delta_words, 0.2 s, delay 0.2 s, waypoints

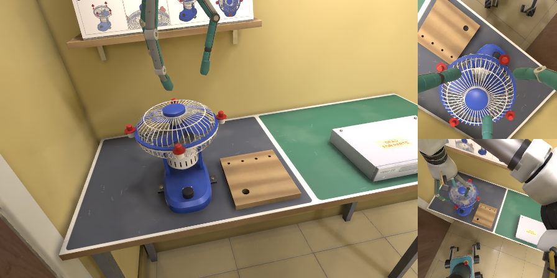R -65 138 410, 0 100 0, -96 0 -29, 79, tips 0 -46 200, 40 23 200, -40 23 200. Base. Camera 454, -4 57 82, 100 8 0

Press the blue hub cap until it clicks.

done
